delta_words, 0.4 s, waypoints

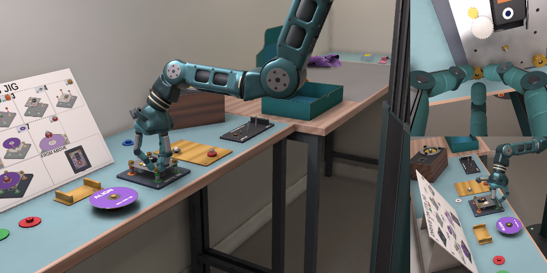R -141 488 1212, 1 100 0, 98 -1 19, 14, tips 0 -15 152, 13 8 152, -14 8 153. Base. Camera 543, -1 32 95, 100 3 0

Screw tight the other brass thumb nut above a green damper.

R left 2 up 1 away 1 ccw 52 open 7t500496500i503502500m498502500 B500500500
